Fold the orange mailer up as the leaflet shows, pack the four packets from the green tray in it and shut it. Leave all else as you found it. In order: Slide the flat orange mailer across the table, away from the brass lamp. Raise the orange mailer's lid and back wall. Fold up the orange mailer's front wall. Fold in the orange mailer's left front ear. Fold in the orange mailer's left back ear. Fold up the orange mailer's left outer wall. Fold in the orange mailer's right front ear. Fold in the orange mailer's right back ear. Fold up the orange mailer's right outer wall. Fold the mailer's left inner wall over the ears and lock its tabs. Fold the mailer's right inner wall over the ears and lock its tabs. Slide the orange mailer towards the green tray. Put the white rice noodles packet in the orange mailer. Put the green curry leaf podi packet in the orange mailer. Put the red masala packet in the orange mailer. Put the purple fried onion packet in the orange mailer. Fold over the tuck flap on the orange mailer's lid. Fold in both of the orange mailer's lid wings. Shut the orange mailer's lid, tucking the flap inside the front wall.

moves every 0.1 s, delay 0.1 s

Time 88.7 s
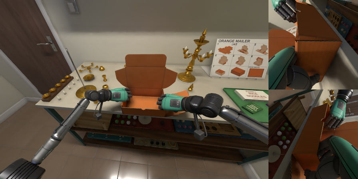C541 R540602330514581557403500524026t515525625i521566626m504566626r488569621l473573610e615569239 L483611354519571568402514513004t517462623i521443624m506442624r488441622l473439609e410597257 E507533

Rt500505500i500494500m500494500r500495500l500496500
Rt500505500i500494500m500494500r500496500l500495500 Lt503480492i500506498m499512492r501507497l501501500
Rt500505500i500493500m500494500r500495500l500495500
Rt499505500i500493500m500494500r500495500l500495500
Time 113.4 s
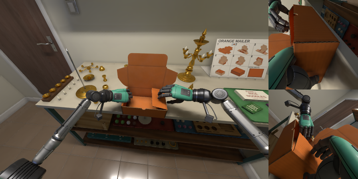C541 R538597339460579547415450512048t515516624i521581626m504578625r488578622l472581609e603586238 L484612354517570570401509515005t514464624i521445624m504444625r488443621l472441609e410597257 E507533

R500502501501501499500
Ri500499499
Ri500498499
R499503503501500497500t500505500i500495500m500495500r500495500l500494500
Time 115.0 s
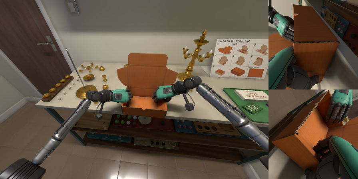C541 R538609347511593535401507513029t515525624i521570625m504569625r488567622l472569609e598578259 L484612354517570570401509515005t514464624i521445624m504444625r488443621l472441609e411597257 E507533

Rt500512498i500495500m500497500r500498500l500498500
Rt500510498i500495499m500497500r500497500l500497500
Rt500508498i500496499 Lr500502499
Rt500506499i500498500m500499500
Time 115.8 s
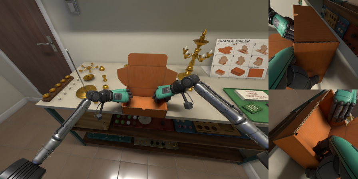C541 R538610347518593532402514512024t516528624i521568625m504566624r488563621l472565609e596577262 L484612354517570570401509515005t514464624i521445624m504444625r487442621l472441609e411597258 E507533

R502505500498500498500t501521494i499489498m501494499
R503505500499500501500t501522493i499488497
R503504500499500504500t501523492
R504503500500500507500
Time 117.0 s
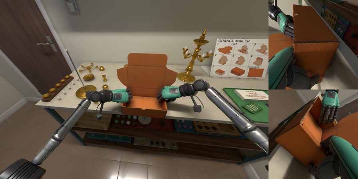C541 R541610346488593534402483512004t514538621i521557623m504558623r488559621l472562609e599581253 L483611354517570570401509515005t514464624i521445624m504444625r487442621l472441609e410597257 E507533

R498499501501501502500l500498500
Rl501497499
hold
Rr501494498
R498500500504501501500
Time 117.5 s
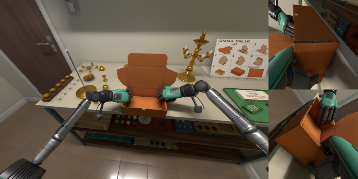C541 R541610347487593534402482512004t514538622i521557623m504558624r487559621l473561609e599581253 L484612354517570570401509515005t514464624i521445624m504444625r487442621l472441609e410597257 E507533

R497500499508501500500l500498500
R497501499511501499500m500495498r501493497
R497501499511502499500e508502486
R498501499511502499500i500493498l501497499
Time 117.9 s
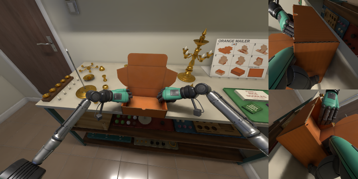C541 R541610347490589545402483511004t514538622i521557623m504558624r488559622l472562610e602582249 L483612354517570570401509515005t514464624i521445624m504444625r487442621l472441609e410597257 E507533

R498502499511502499500t505520492l501496499
R498502499511502499500 Lt501480492
R498502499511502499500m500494497
R498503499511502499500
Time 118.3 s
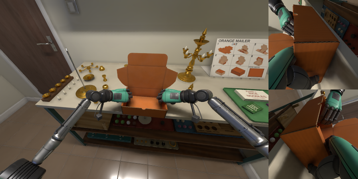C541 R541610346494582557402485512004t514538622i521556624m504558624r488559622l472562609e604583243 L484611354517570570401509515005t514464624i521445624m504444625r487442621l472441609e410597257 E507533

R498503499511502499500
R498503498511501499500i499494498
R498503498510501499500l502496499
R499504499507501500500
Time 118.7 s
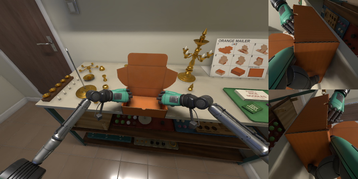C541 R541609346498573568402487512004t515538622i521556624m504558624r488559622l472561609e605584239 L484611354517569570401509515004t513464623i521445624m504444625r487442621l472441609e410597257 E507533

hold
Rl501497499
hold
Rt504517494i500496499m501495498
R499507500t503512496i500499499m501496498r500494497
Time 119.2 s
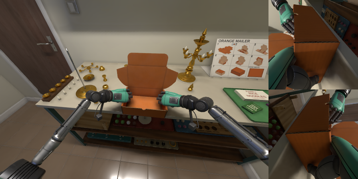C541 R541609346499572569402487512004t515538622i521556624m504558624r488559622l473561609e605584239 L484611354517569571401509515004t513464623i521445624m504444625r487442621l472441609e410597257 E507533

R499510500t503508498i500501500m500497498l500498499
R499512499504500500500t503506499i500502501m500498499
R499514499t501508498i500499500m499500500r500499500l500499500
R499516499t501507498
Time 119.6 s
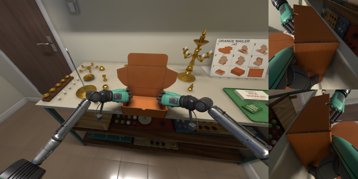C541 R541610347499572570402486512007t515536623i521558624m504558624r488559621l472561609e605584239 L484611354517569570401509515004t513464623i521445624m504444625r487442621l472441609e411597257 E507533

R499517499t501506498i500499499
Rt502505499
Rt502504499i500501500m501500500
R500516499
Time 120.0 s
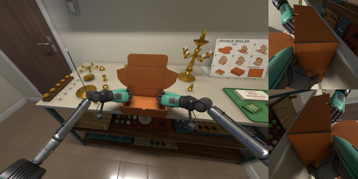C541 R541610347499573569402486513007t514535623i521557624m504558624r488559622l472561609e605584239 L484611354517570570401509515005t513464623i521445624m504444625r487442621l472441609e411597258 E507533

hold
Rt502504499
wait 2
R499517499
R499518499504499499500
Rm500501500
Rt502504499
hold
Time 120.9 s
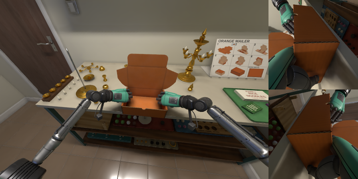C541 R541610347498573568402486513008t514535623i521558624m504559624r488559622l472561609e605584240 L484611354517570570401509514005t513464623i521445624m504444625r487442621l472441609e411597258 E507533

hold
R499514499504499497500t502509498i500498500m500498500r500498499 Lt502480492i499509496
R499510500503499496500t503516494i499495498m500496499r500497499
R498507500504499496500t503516494i499495498
R498505500504500496500t503517494i499494498m500496499
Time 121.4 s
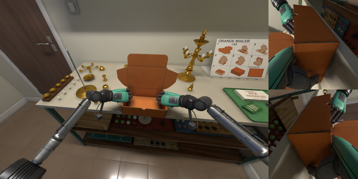C541 R541610346500574567401489512005t514537623i521556623m504558624r487559622l472561609e604584240 L484611354517570570401509515004t513464624i521445624m504444625r487442621l472441609e410597258 E507533

R498505500l500499500
R498505500
Rt503517494i500493498m500496498
Rl500498500
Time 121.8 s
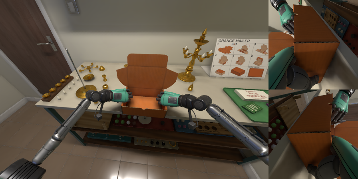C541 R541610346502574568401491512005t514537623i520556624m504558624r487559622l472561609e604584241 L484611354517569570401509515004t513464624i521445624m504444625r487442621l472441609e410597257 E507533

R499505500503500500500
R499503500502500503500 L501503500501501497500
R500500501500500505500l501498499 L500500500499501495500
R501500503 L501499502500500496500
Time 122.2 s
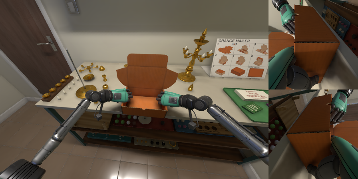C541 R541610346499574567401488512005t514536623i520556624m504557624r487559622l472560610e605583240 L484611353519570569402512515005t513464624i521445624m504444625r487442621l472440610e410597257 E507533

R502500507502499502500 L502500504t502482494i500506498m500505498r501502499
R502500508l500499500 L503500505501500498500t503480493i499507497m500505497
R502500508 L503500505500499499500t503479492i499508497m500506497
R502500505501499501500 Lt502485495i499505498m500504498r500501500
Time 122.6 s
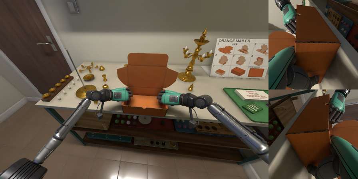C541 R542610349498574567401487511005t514536623i520555624m504557624r487559622l472561609e604584241 L484611355518570569402513513005t513464624i520446624m504444625r488442621l472440610e412597258 E507533

Lt502483494i500506498
L501500500501501499500t503481493i500507497m501505497r500502499
Rl500498499 Lt503479492i500508497r500503499
Lm500506497
Rm500497499
Rl501499500 B501494500
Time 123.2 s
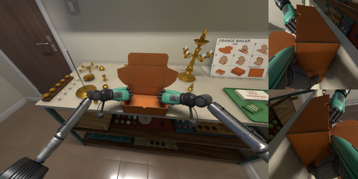C541 R542610349497574568401487510005t514536623i520555624m504557624r487559622l472561609e604583242 L485611356518569570402513513005t513464624i521446624m504444624r488442621l472440610e412597258 E507533

B502485500
B503474500
Rl500499500 L504501499 B504465499
B505456500
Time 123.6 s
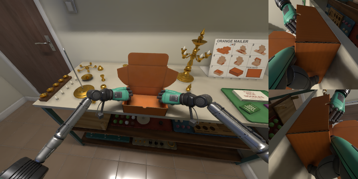C541 R542610349497574568401487510005t514536623i521556624m504557624r487559622l473561609e607583241 L485611356519569570402513513005t513464624i521446624m503444624r488442621l472440610e415597258 E507533

R501501500 B506449500
B507443500
Rt503518493 B508439499
B508437499
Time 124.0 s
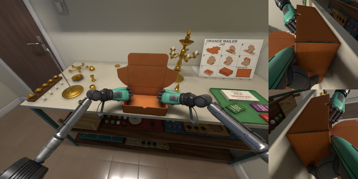C541 R542610349497574568401487510005t514536623i521556624m504557625r487559622l473561609e608584242 L485611356519570569402513513005t513464624i521446624m503444624r488442621l472440610e416597258 E507533

B508437500
B507439500
Rl500498500 L500500500t503482494i500506498m501505498l499501500 B507442499
Lt504480492i500507497 B506448499
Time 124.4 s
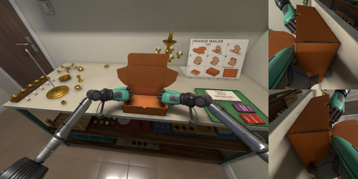C541 R542610349497574567401486510005t514536623i521556624m504557625r487559622l473561610e604583242 L484611356518570569402513513005t513464624i521446624m503444625r488442621l472440610e411597258 E507533

Lt504479492i499508497 B505456500
Rl500498499 Ll500502500 B504465500
Rl500497499 B504474500
B502485500
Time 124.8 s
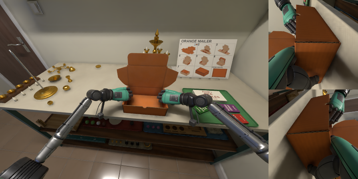C541 R542610349497574567401486510005t514536623i520555624m504557624r487559622l472561609e603583242 L484611356518570569402513513005t513464624i520446624m504444625r488442621l472440610e411597258 E507533

Rl500498500
hold
hold
Rl500497499
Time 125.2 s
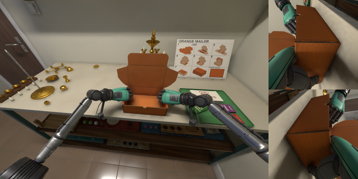C541 R542610349497574567401487510005t514536623i520555624m504557624r487559622l472561610e604583242 L485611356519570569402513513005t513464624i520446624m504444625r488442621l472440610e412597258 E507533

hold
hold
Rl500498500
hold
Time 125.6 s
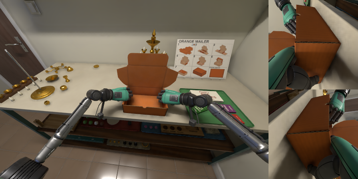C541 R542610349497574567401487510005t514536623i520555624m504557624r487559622l472560609e604583242 L485611356519570569402513513005t513464624i520446624m504444625r488442621l472440610e412597258 E507533

hold
R500500500500500500500l501497499 L500500500500500500500 E494500
E473500
E443500
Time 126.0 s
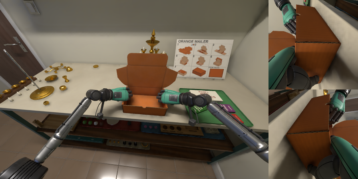C541 R538610350496574567401487507005t514536623i521555624m504557624r487559622l473560610e603583245 L481611355516570569401512510005t513464624i520446625m504444625r488442621l472440610e411597256 E505533

Rl500498500 E417500
E409500
Ri500493497 E425500
Rl500497499
